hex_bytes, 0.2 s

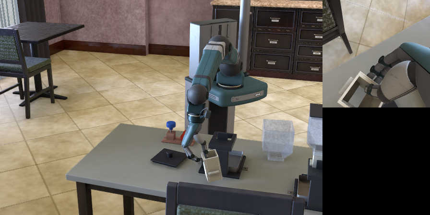R 147 745 1412, 55 82 -15, -84 53 -12, 6, tips 16 35 124, 24 55 125, 6 56 125. Base. Camera 1585, 0 36 93, 100 1 0

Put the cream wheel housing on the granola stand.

87968A6277B6753616FFF800800800800800800800800800800800800
